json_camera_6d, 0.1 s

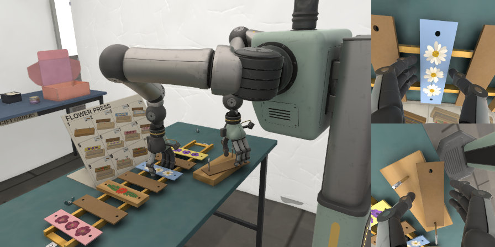R 192 133 1119, 7 95 31, 50 24 -83, 71, tips 0 -47 145, 23 42 147, 0 42 146, -23 42 147. L -100 181 1113, 4 94 34, -56 30 -77, 66, tips 0 43 145, 23 -41 147, 0 -41 147, -23 -41 147. Base. Camera 554, -3 -95 -32
{"right": {"position": [0.192, 0.133, 1.119], "rotation": [0.866, -0.213, 0.453, 0.496, 0.241, -0.834], "gripper": 0.071, "thumb": [0.000, -0.047, 0.145], "index": [0.023, 0.042, 0.147], "middle": [0.000, 0.042, 0.146], "ring": [-0.023, 0.042, 0.147]}, "left": {"position": [-0.100, 0.181, 1.113], "rotation": [0.825, 0.162, -0.542, -0.564, 0.305, -0.768], "gripper": 0.066, "thumb": [0.000, 0.043, 0.145], "index": [0.023, -0.041, 0.147], "middle": [0.000, -0.041, 0.147], "ring": [-0.023, -0.041, 0.147]}, "base": [0.000, 0.000, 0.000]}

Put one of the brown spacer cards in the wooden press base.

{"right": {"position": [0.194, 0.133, 1.121], "rotation": [0.867, -0.197, 0.458, 0.496, 0.242, -0.834], "gripper": 0.069, "thumb": [0.000, -0.047, 0.144], "index": [0.023, 0.041, 0.147], "middle": [0.000, 0.041, 0.146], "ring": [-0.023, 0.041, 0.147]}, "left": {"position": [-0.100, 0.181, 1.113], "rotation": [0.825, 0.162, -0.542, -0.564, 0.304, -0.768], "gripper": 0.066, "thumb": [0.000, 0.042, 0.145], "index": [0.023, -0.042, 0.147], "middle": [0.000, -0.042, 0.147], "ring": [-0.023, -0.042, 0.147]}, "base": [0.000, 0.000, 0.000]}
